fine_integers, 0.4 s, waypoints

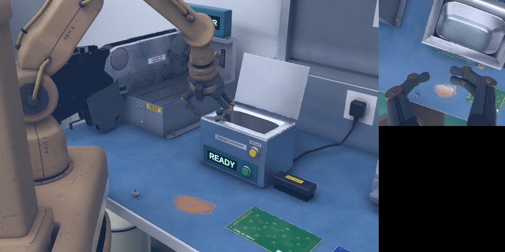R 266 -322 1036, 34 -14 -93, -39 -92 0, 32, tips 0 -27 108, 10 19 109, -10 20 109. Camera -677 -239 1436, 91 -4 -41, -4 -100 0
26616,-32245,103608,29558,-6096,5664,3182,0,-2684,10791,967,1897,10897,-967,1979,10903

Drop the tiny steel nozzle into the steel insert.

24093,-26987,101522,30664,-1665,6138,2088,0,-2189,10810,967,1724,10894,-967,1733,10904
